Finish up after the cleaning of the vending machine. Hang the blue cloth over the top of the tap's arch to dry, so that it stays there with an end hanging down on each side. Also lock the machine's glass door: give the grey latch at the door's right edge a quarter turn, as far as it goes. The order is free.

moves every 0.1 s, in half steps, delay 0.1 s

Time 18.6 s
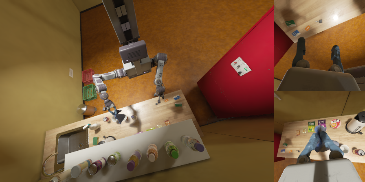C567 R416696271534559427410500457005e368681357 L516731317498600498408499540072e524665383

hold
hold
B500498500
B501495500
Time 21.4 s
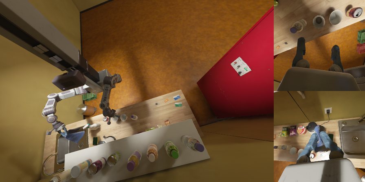C567 R302696226534559427410500457005e253681312 L402731273498600498408499540072e409665338

B508424500
B508425500
B508426500
B508427500
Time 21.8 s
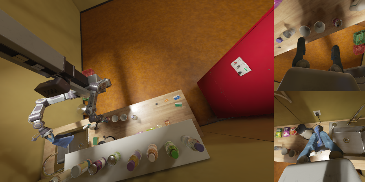C567 R267696213534559427410500457005e223681301 L367731260498600498408499540072e378665326

B507428500
B507430500
B507432500
B507434500
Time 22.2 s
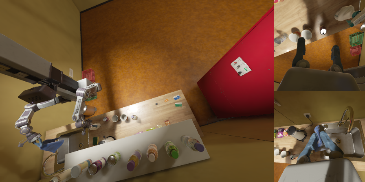C567 R239696202534559427410500457005e194681289 L339731249498600498408499540072e349665315

B507437500
B507440500
R500500500 B506443500
B506446500
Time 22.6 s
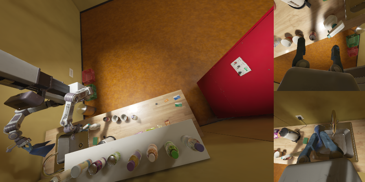C567 R217696193534559427410500457005e168681279 L317731240498600498408499540072e324665305

B505450500
B505454500
B504458500
B502461500
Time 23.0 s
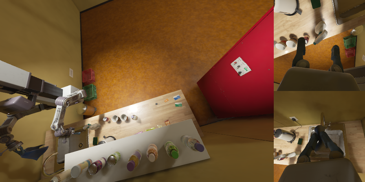C567 R194696185534559427410500457005e148681272 L294731231498600498408499540072e304665297

B501465500
B500470500
B500475500
B500480501
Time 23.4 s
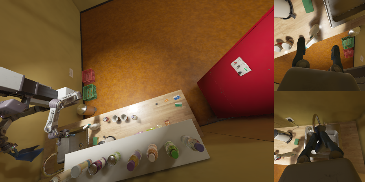C567 R181696181534559427410499457005e133681267 L282731227498600498408499540072e289665293

B500484500
B500489500
B500494500
hold
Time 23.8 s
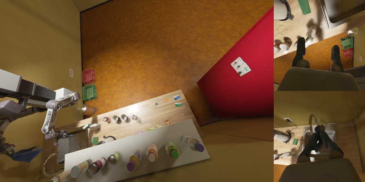C567 R174696179534559427410499457005e126681265 L275731225498600498408499540072e282665291

hold
hold
hold
hold
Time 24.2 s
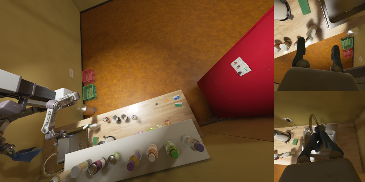C567 R175696179534559427410500457005e126681265 L275731226498600498408499540072e282665291

hold
hold
hold
hold
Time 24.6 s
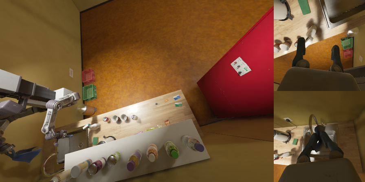C567 R174696179534559427410500457005e126681265 L275731225498600498408499540072e282665291

hold
hold
hold
hold
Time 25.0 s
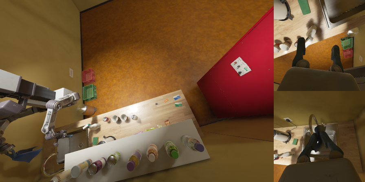C567 R174696179534559427410500457005e126681265 L275731225498600498408499540072e282665291

hold
hold
hold
hold
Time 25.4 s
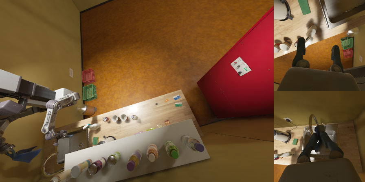C567 R174696179534559427410500457005e126681265 L275731225498600498408499540072e282665291

hold
hold
hold
hold
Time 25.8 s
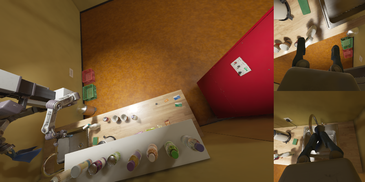C567 R174696179534559427410500457005e126681265 L275731225498600498408499540072e282665291

hold
hold
hold
hold
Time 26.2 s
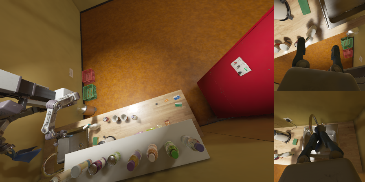C567 R174696179534559427410500457005e126681265 L275731225498600498408499540072e282665291

hold
hold
hold
hold
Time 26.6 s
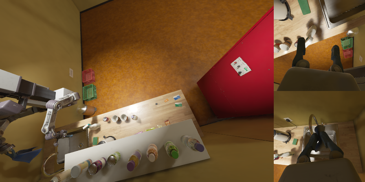C567 R174696179534559427410500457005e126681265 L275731225498600498408499540072e282665291

hold
hold
hold
hold
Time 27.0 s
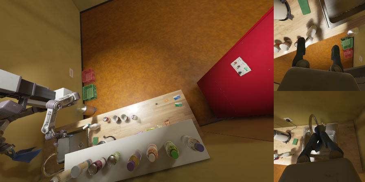C567 R174696179534559427410500457005e126681265 L275731225498600498408499540072e282665291

hold
hold
hold
hold
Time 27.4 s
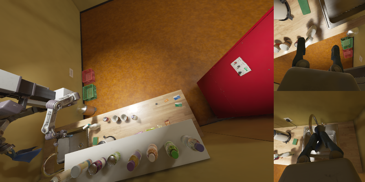C567 R174696179534559427410500457005e126681265 L275731225498600498408499540072e282665291

hold
hold
hold
hold
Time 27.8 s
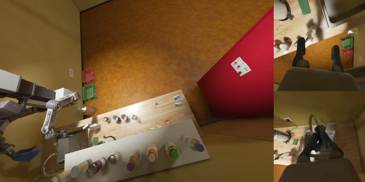C567 R174696179534559427410500457005e126681265 L275731225498600498408499540072e282665291

hold
hold
hold
hold
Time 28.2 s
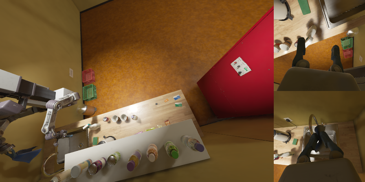C567 R174696179534559427410500457005e126681265 L275731225498600498408499540072e282665291

hold
hold
hold
hold
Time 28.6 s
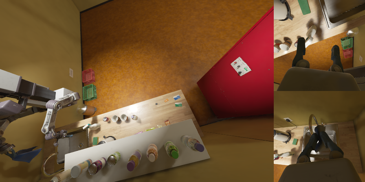C567 R174696179534559427410500457005e126681265 L275731225498600498408499540072e282665291

hold
hold
hold
hold
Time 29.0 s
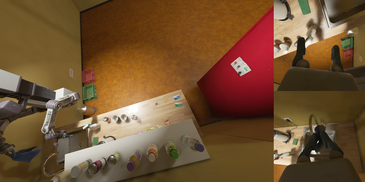C567 R174696179534559427410500457005e126681265 L275731225498600498408499540072e282665291

hold
hold
hold
hold
